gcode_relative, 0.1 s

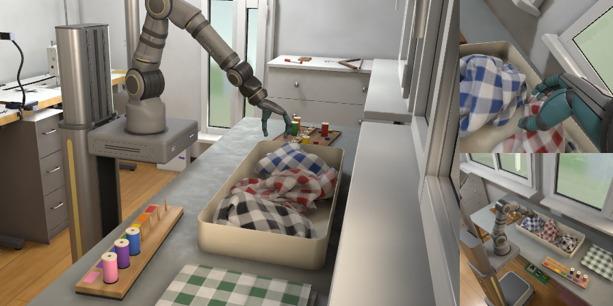R 498 14 168, 6 0 -100, 99 13 6, 47, tips 13 9 105, 20 69 106, 5 69 105. Base. Camera 775 -1379 580, -28 91 -32, 95 30 2

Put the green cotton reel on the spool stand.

G91 G1 X-0.4 Y0.8 Z-0.2 A0.0 B0.0 C0.0 S47.4
M100 (base) 0.3 19.8 0.0
